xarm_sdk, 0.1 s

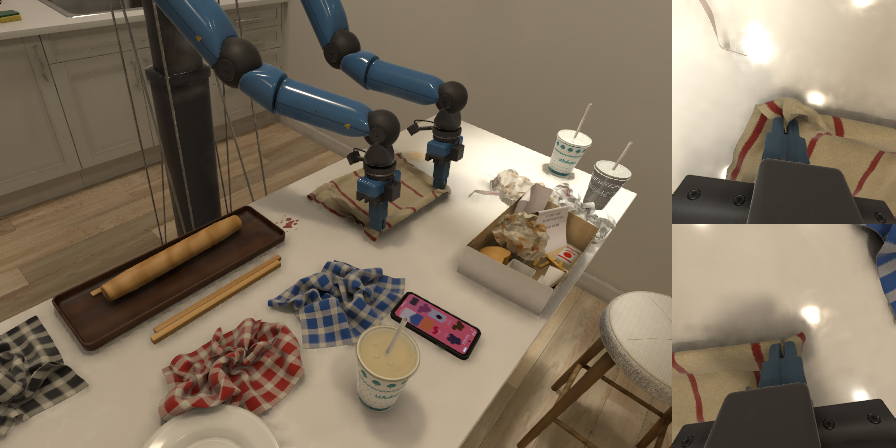R 635 14 955, 15 0 -99, 0 -100 0, 3. L 639 274 956, 15 -1 -99, -1 -100 1, 3. Base. Camera 1043 -650 1560, -49 61 -63, 73 67 9
right.set_servo_cartesian([635.2, 14.5, 955.3, -179.8, -8.7, -0.3])
right.set_gripper_position(30)
left.set_servo_cartesian([638.7, 274.1, 955.7, 179.5, -8.4, -0.5])
left.set_gripper_position(27)
base.move(0.0, 0.0, 0.0)

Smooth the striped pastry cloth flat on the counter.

right.set_servo_cartesian([635.5, 13.1, 954.0, -179.8, -7.9, -0.3])
right.set_gripper_position(47)
left.set_servo_cartesian([639.9, 274.7, 954.3, 179.9, -8.1, -0.1])
left.set_gripper_position(154)
base.move(0.0, 0.2, 0.0)
